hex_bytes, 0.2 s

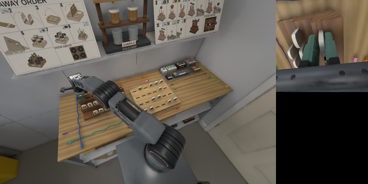R -424 675 477, -21 98 -5, -40 -4 92, 15. Base. Camera 804, 0 79 62, 100 0 0

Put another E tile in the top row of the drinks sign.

800800800800800800C60800800800
